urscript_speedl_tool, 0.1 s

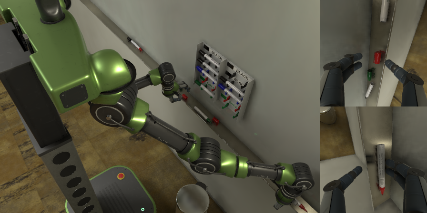R 505 1150 500, 37 89 25, 74 -45 51, 53, tips 0 -35 146, 12 36 147, -12 35 146. L 100 1110 1071, 57 72 40, -59 70 -40, 52, tips 0 35 146, 12 -34 147, -12 -34 147. Base. Camera 1153, -1 75 66, 100 2 0

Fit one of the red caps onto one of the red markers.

speedl(in_tool([0.002, -0.007, -0.009, 0.06, 0.01, 0.00]), a=5) # right
rq_move(165) # right
set_thumb([0.000, 0.015, 0.000]) # right
set_index([0.000, -0.015, 0.000]) # right
set_middle([0.000, -0.015, 0.000]) # right
speedl(in_tool([0.000, 0.000, 0.000, 0.00, 0.00, 0.00]), a=5) # left
rq_move(150) # left
set_thumb([0.000, 0.000, 0.000]) # left
set_index([0.000, 0.000, 0.000]) # left
set_middle([0.000, 0.000, 0.000]) # left
set_base([0.000, 0.000, 0.00])
